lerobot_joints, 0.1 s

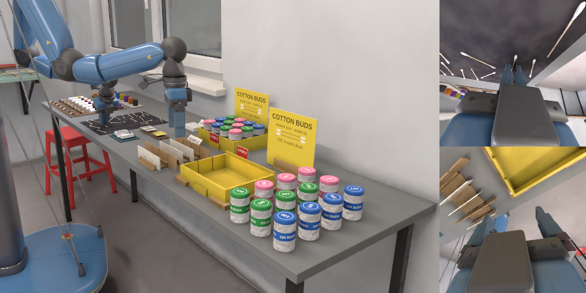R joints 26 16 89 0 -105 -26, 483 -416 162, 0 0 -100, 0 -100 0, 94. L joints -10 -16 94 -21 -93 -56, 282 261 17, -16 39 -90, -92 -39 0, 9. Torso joints 736. Base. Camera 275 -1599 511, 26 91 -32, 96 -28 -1
{"right_j1.pos": 26.4, "right_j2.pos": 15.7, "right_j3.pos": 89.3, "right_j4.pos": 0.0, "right_j5.pos": -105.1, "right_j6.pos": -26.4, "right_grip.pos": 100, "left_j1.pos": -10.1, "left_j2.pos": -15.5, "left_j3.pos": 94.1, "left_j4.pos": -21.1, "left_j5.pos": -92.7, "left_j6.pos": -55.6, "left_grip.pos": 9, "t1.pos": 735.6, "forward.pos": 0.0, "left.pos": 0.0, "turn_left.pos": 0.0}

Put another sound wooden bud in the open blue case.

{"right_j1.pos": 26.4, "right_j2.pos": 15.8, "right_j3.pos": 89.3, "right_j4.pos": 0.0, "right_j5.pos": -105.1, "right_j6.pos": -26.4, "right_grip.pos": 100, "left_j1.pos": -10.1, "left_j2.pos": -15.5, "left_j3.pos": 94.1, "left_j4.pos": -21.1, "left_j5.pos": -92.7, "left_j6.pos": -55.6, "left_grip.pos": 0, "t1.pos": 735.6, "forward.pos": -0.1, "left.pos": -0.2, "turn_left.pos": 0.0}
